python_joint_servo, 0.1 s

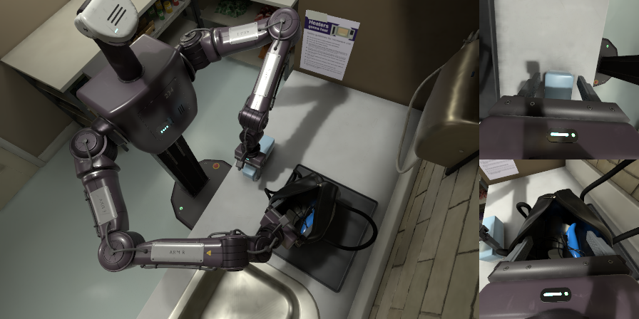R joints 77 34 -81 74 -44 26 -125, 622 4 1064, 13 83 -55, 99 -16 0, 110. L joints 106 37 -126 124 -46 -3 -92, 371 73 947, 3 -26 -97, -99 -11 0, 74. Torso joints 801. Base. Camera 690 -219 1907, -36 29 -89, 79 60 -12
right.servo_j([1.339, 0.591, -1.409, 1.296, -0.773, 0.455, -2.187])
right.gripper.move(0.110)
left.servo_j([1.853, 0.644, -2.195, 2.162, -0.810, -0.051, -1.611])
left.gripper.move(0.074)
torso.move(0.801)
base.move(0.000, 0.000, 0.000)

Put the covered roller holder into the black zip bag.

right.servo_j([1.337, 0.592, -1.409, 1.297, -0.772, 0.454, -2.187])
left.servo_j([1.837, 0.639, -2.201, 2.152, -0.799, -0.066, -1.620])
